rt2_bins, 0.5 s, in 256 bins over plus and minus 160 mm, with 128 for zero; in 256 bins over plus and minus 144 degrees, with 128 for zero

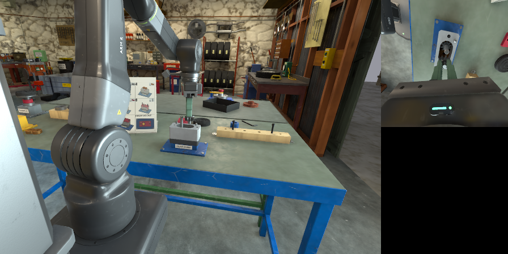R 436 -137 155, 0 1 -100, 97 26 0, 11. Base. Camera -264 -262 367, 92 15 -36, 17 -98 2

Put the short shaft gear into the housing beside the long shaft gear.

0 127 132 109 128 128 128 255 128 128 128
